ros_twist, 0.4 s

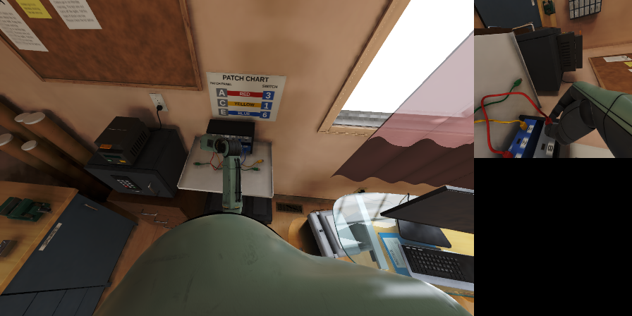R 690 -47 168, 66 -27 -70, 42 90 5, 0, tips 19 43 149, 21 71 150, 8 54 75, -14 52 67. Head -15 54. Camera 101 -19 826, 57 -16 -81, -26 -96 0

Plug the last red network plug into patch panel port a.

twist: {linear: {x: 0.085, y: 0.001, z: -0.065}, angular: {x: 0.00, y: 0.00, z: 0.13}}
gripper: {position: 0.000}
thumb: {thumb_x: 0.000, thumb_y: 0.000, thumb_z: 0.000}
index: {index_x: 0.000, index_y: 0.000, index_z: 0.000}
middle: {middle_x: 0.000, middle_y: 0.000, middle_z: 0.000}
ring: {ring_x: 0.000, ring_y: 0.000, ring_z: 0.000}
head: {pan: 0.00, tilt: 0.00}
